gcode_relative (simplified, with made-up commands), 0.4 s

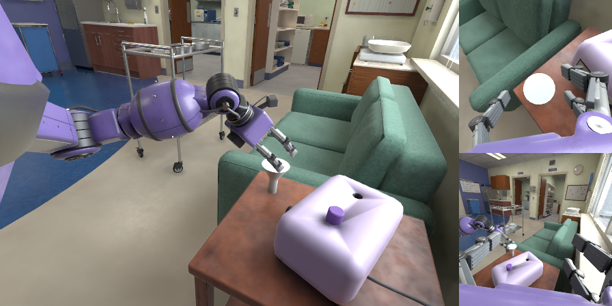R 534 -253 422, 71 70 -7, 69 -71 -15, 128. L 697 204 152, 64 -17 -74, -26 -96 0, 108. Camera 164 -116 486, 64 58 -49, 68 -73 3

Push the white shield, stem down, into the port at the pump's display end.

T2 G91 G1 X17.3 Y-5.7 Z-38.7
